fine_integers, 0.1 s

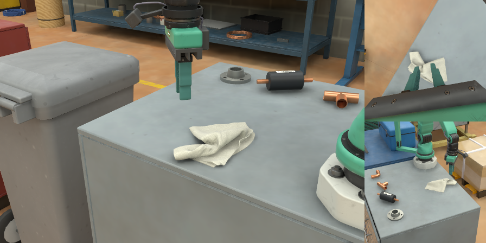R 226 271 1042, 0 0 -100, 100 4 0, 28. Camera -468 369 1310, 89 -12 -43, -14 -99 -1
22598,27098,104230,-21732,-22685,-30,2765

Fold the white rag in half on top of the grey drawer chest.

24268,26390,103430,-20618,-23701,-30,2765
